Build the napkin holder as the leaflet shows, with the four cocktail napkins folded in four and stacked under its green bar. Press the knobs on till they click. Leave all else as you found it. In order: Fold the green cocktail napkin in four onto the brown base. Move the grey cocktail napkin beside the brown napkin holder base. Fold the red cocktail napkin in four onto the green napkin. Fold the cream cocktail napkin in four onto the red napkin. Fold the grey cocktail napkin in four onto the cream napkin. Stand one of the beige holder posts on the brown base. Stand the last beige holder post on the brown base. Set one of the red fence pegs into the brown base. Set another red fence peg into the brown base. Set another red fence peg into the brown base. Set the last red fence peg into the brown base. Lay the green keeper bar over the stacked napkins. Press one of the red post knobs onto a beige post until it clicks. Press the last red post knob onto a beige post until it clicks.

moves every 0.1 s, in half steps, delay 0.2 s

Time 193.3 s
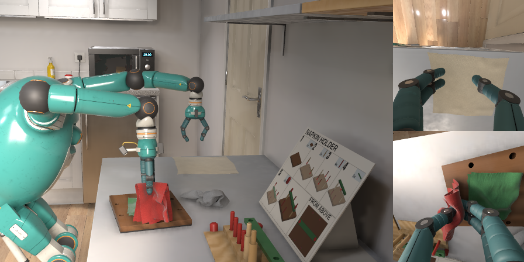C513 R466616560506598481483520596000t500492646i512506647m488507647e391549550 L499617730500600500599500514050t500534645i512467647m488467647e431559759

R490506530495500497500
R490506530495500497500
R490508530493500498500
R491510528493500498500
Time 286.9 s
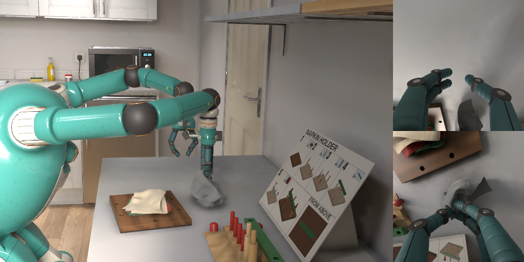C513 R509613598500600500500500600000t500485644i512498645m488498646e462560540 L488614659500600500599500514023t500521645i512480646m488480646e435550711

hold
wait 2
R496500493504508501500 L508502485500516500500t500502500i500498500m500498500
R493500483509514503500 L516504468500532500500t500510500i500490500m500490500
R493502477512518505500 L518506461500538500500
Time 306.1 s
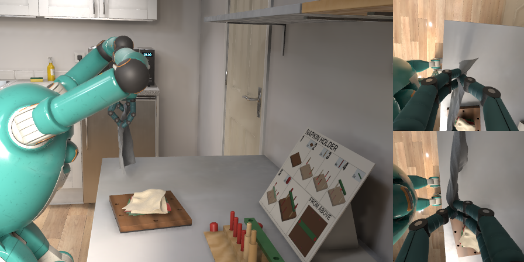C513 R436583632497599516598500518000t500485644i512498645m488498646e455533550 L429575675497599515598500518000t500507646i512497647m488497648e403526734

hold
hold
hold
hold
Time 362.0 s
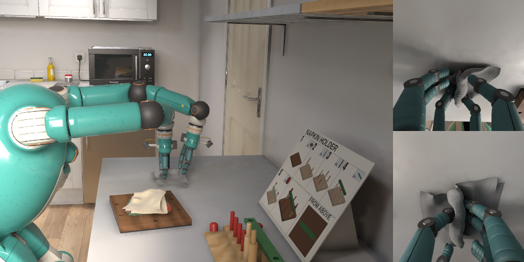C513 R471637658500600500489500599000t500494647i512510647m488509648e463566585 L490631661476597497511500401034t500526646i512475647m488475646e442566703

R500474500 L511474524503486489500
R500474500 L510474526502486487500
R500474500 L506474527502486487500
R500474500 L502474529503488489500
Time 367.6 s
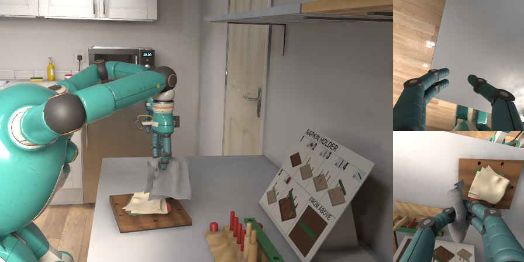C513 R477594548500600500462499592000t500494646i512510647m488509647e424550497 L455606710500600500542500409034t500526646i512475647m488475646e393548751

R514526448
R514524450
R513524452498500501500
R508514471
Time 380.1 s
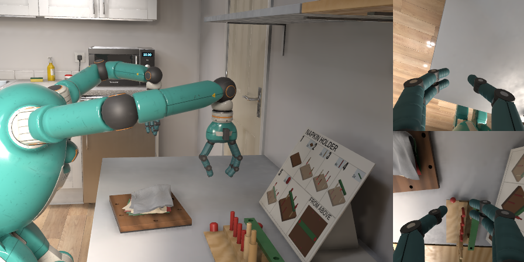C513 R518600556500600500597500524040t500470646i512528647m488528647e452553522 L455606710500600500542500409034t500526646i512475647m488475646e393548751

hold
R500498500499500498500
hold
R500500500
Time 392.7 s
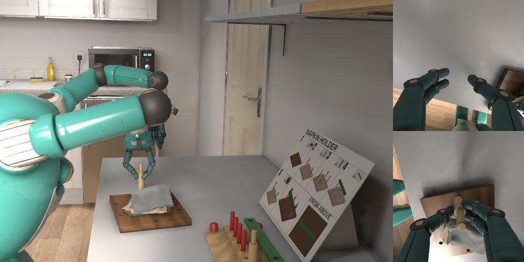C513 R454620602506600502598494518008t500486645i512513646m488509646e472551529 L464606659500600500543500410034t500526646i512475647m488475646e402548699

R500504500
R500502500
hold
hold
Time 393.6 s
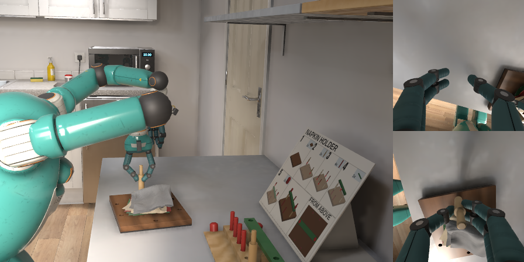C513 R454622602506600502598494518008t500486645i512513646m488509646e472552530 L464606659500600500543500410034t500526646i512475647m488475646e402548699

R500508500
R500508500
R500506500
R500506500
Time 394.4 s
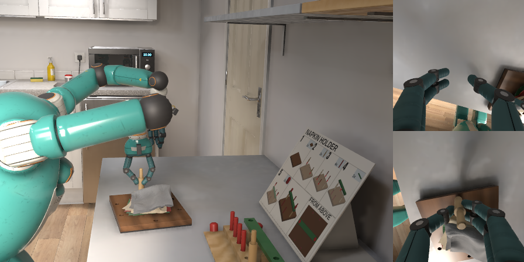C513 R454625602506600502598494518008t500486644i512513646m488509646e472554530 L463606659500600500543500410034t500526646i512475647m488475646e402548699

Rt500524487i500473485m500485493
Rt500526486i500472484m500484492
R500506500
R500508500m500485493
R500510500
R500512500
R499514498
R499516498498500501500
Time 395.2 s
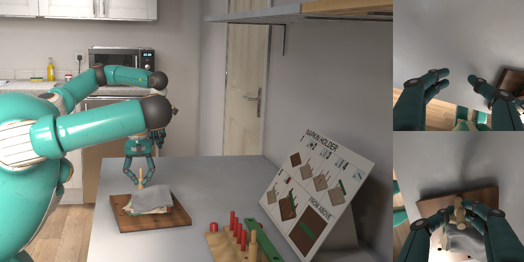C513 R454625602506600502598494518007t500487644i512513646m488509645e472554530 L463606658500600500543500410034t500526646i512475647m488475646e402548699

hold
R500516500
hold
Rt500526485i500477490m500482491
hold
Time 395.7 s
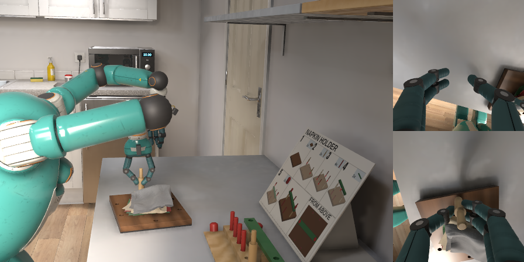C513 R454625602506600502598494518007t500487644i512513645m488509645e472554530 L463606658500600500543500410034t500526646i512475647m488475646e402548699

R499514498
R499510498
R500508500
R500504500i500475488m500481490
R499502498
R499500498
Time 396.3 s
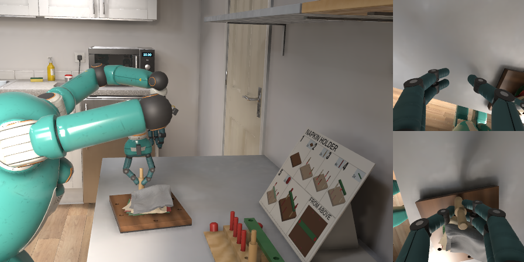C513 R454625602506600502598494518007t500488644i512514646m488509645e472554530 L463606658500600500543500410034t500526646i512475647m488475646e402548699

R500496500
R500494500
hold
hold
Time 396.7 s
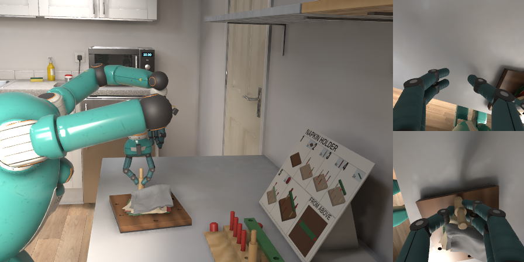C513 R454624602506600501598494518007t500488644i512514646m488509645e472554530 L464606659500600500543500410034t500526646i512475647m488475646e402548699

hold
R500502500t500530481i500471485m500478487
R500506500t500531480i500470484m500477486
R500508500m500476486
R500508500
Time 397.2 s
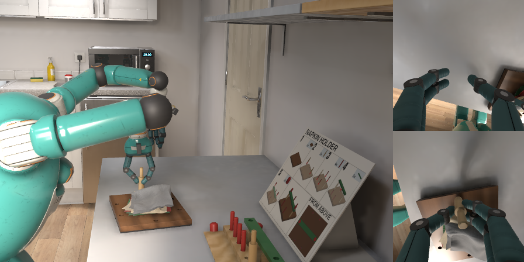C513 R454624602506600501598494518006t500488644i512514646m488509645e472554530 L464606659500600500543500410034t500526646i512475647m488475646e402548699

R500508500t500531480
R499510498
R499514498
R500516500
R498520501
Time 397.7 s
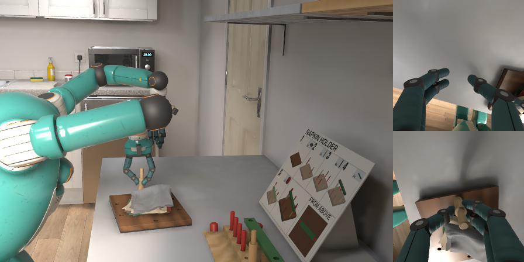C513 R454625602506600502598494518006t500488643i512514646m488509645e472554530 L463606658500600500543500410034t500526646i512475647m488475646e402548699

R499520498i500468483m500478487
R499522498t500531480i500470485
hold
hold
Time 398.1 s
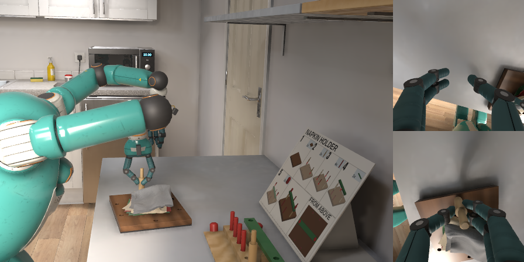C513 R454625602507600502598493518005t500489643i512515646m488508644e472554530 L463606658500600500543500410034t500526646i512475647m488475646e402548699

R499516498t500516492i500483494m500488495
R499510498t500499500i500499500m500500501
R500504500t500498500i500501500m500502500e499498502
R502500499t500497500i500501499m500503500e498492501
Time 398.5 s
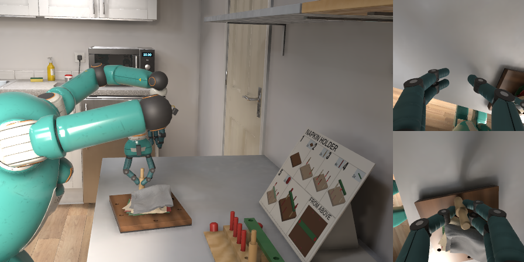C513 R454625602506600502598493518005t500489642i512516646m488507644e472554530 L463606658500600500543500410034t500526646i512475647m488475646e402548699

R500496500t500497500i500501499m500505500
Rt500491501i500506499m500513501
Rt500487502i500509500m500515502
Rt500491502i500507501
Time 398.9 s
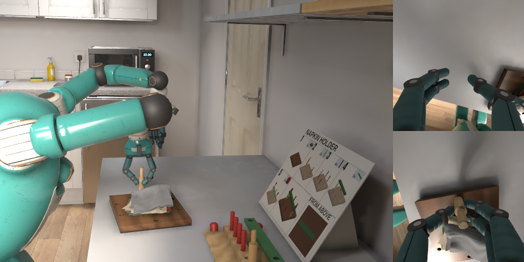C513 R454625602506600501598494518012t500485643i512518646m488510644e472553530 L464606659500600500543500410034t500526646i512475647m488475646e402548699

R500496500m500507501
R500490500
R500480500
R502472501
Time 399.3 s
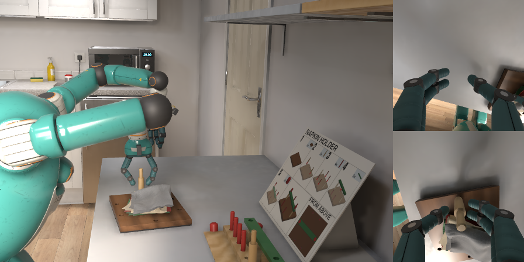C513 R454625602506600501598494518034t500474645i512526647m488524646e472553530 L464606659500600500543500410034t500526646i512475647m488475646e402548699

R500460500i500499500
R500450500
R500440500498500507500
R502442499497500511500
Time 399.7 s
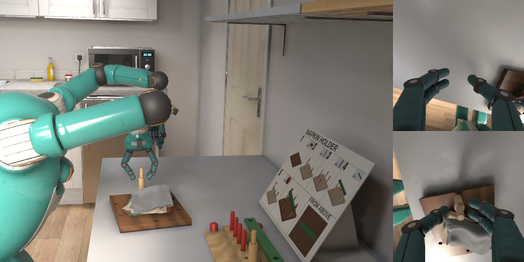C513 R454617602506600501598494518035t500474645i512526647m488525646e471549529 L464606659500600500543500410034t500526646i512475647m488475646e402548699

R502462499498500509500
hold
hold
hold
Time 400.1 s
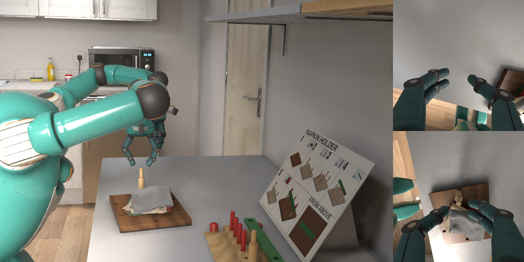C513 R454608602500600500598500518035t500474645i512526647m488525646e470546528 L464606659500600500543500410034t500526646i512475647m488475646e402548699

hold
hold
hold
hold
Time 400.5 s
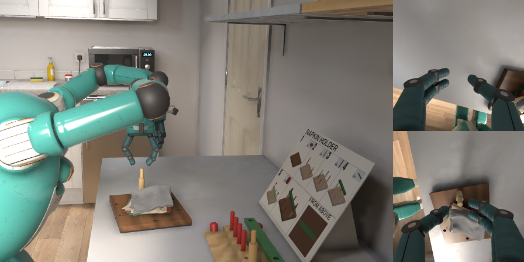C513 R454608602500600500598500518035t500474645i512526647m488525646e470546528 L464606659500600500543500410034t500526646i512475647m488475646e402548699

hold
hold
hold
R525492472
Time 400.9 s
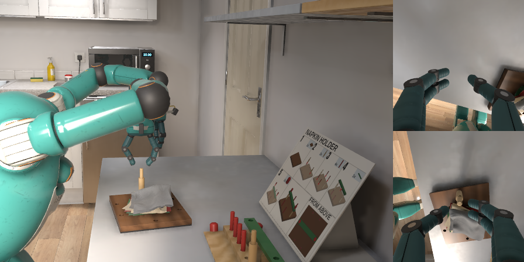C513 R454608602500600500598500518035t500474645i512526647m488525646e470546528 L464606659500600500543500410034t500526646i512475647m488475646e402548699

R548484442
R558482427e507494419
R557486425e501492420
R556490423
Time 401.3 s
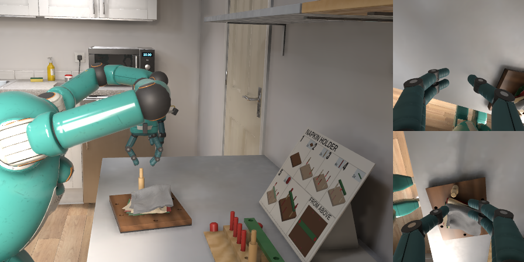C513 R459606596500600500598500518035t500474645i512526647m488525646e471546521 L463606659500600500543500410034t500526646i512475647m488475646e402548699

R558494420
R558498420
R557500418
R557500418
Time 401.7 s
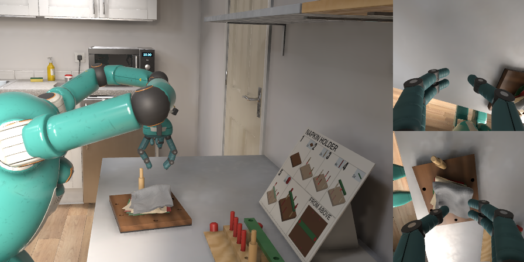C513 R472604579500600501598500518035t500474645i512526647m488525646e471546503 L463606659500600500543500410034t500526646i512475647m488475646e402548699

R557500418498502499500
R557500418e480500439
R559500418
R559500418
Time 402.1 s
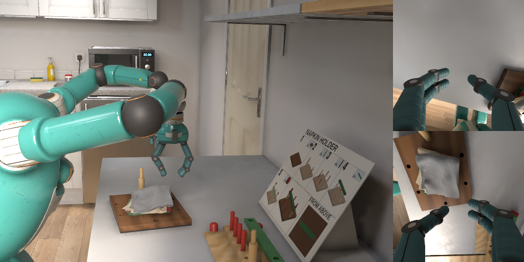C513 R484604561500600501598500518035t500474645i512526647m488525646e469549488 L464606659500600500543500410034t500526646i512475647m488475646e402548699

R557502416
R557500418
R557500418
R557500418
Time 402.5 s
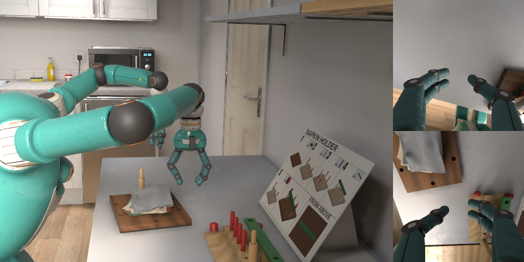C513 R498604541500600500598500517035t500474645i512526647m488525646e463551473 L464606659500600500543500410034t500526646i512475647m488475646e402548699

R557500418e484500475
R557500418
R557500418
R557500418
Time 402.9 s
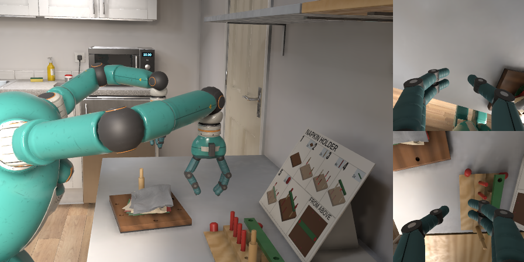C513 R510604523500600501598500517035t500474645i512526647m488525646e459552468 L464606659500600500543500410034t500526646i512475647m488475646e402548699

R557502418
R555504419
R554510421498500501500
R555518425
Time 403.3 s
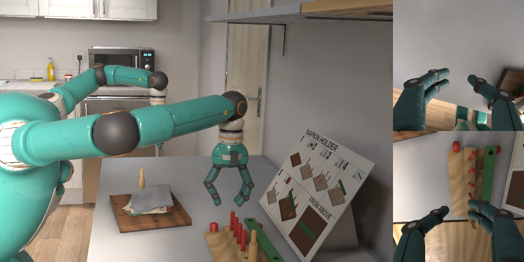C513 R523604506500600501598500517035t500474645i512526647m488525646e459554466 L464606659500600500543500410034t500526646i512475647m488475646e402548699

R551524433e514508519
R530516460e510506512
R511504486e504498505
Re500500500
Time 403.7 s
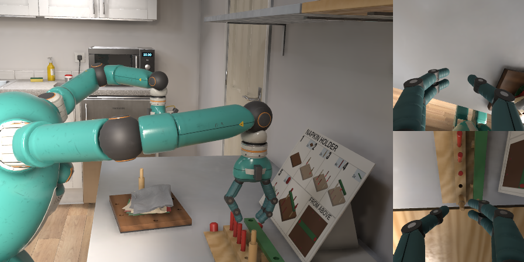C513 R532607492499600501598501517035t500474645i512526647m488525646e462557469 L464606659500600500543500410034t500526646i512475647m488475646e402548699

hold
hold
hold
R500516500
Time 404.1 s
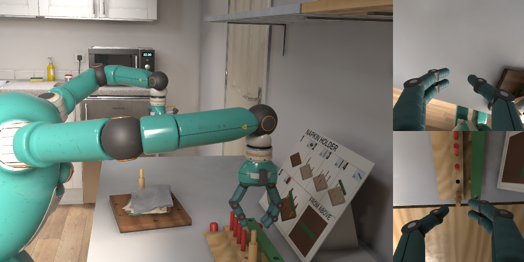C513 R534608490500600500598500518035t500474645i512526647m488525646e462557470 L463606659500600500543500410034t500526646i512475647m488475646e402548699

R500532500
R500540500
R498538501
R500536500
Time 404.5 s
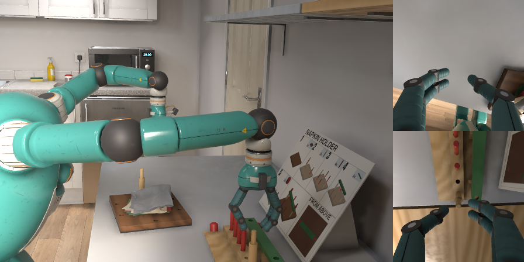C513 R534611490500600500598500517035t500474645i512526647m488525646e462558469 L464606659500600500543500410034t500526646i512475647m488475646e402548699

R500536500
R501538502
R500536500
R500520500
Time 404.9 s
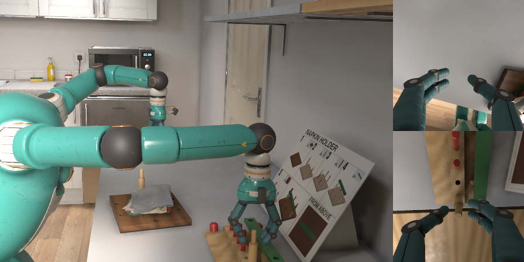C513 R534619490500600500598500517035t500474645i512526647m488525646e462561468 L464606659500600500543500410034t500526646i512475647m488475646e402548699

hold
R500500500
hold
Rt500503501i500495500m500497501
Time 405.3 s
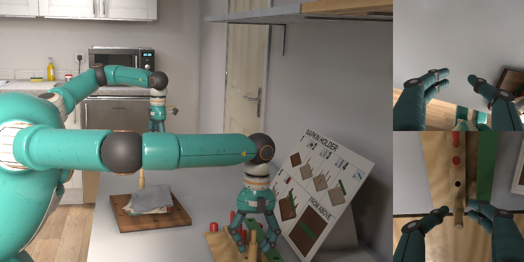C513 R534624490500600500598500517035t500474645i512526647m488525646e462563468 L464606659500600500543500410034t500526646i512475647m488475646e402548699

Rt500504501i500494500m500496501
Rt500505500i500494500m500495500
Rt500506500i500494500m500494500
Rt500506500i500494500m500494500
Rt500506500i500494500m500495500
